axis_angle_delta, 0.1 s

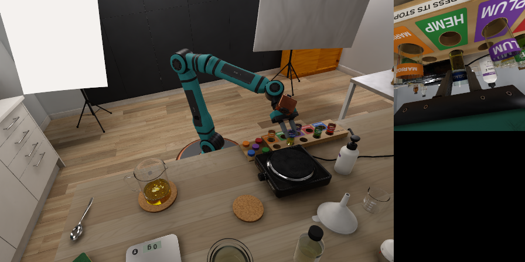R 541 233 981, 78 -5 -62, 6 100 0, 31. Base. Camera 1166 -327 1603, -79 17 -59, 28 95 -12

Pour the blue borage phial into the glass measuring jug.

position: 0.4 -4.4 2.9; rotation: 0.48 -0.87 -0.14 0.3; gripper: 0.0
base: 0.0 0.0 0.0
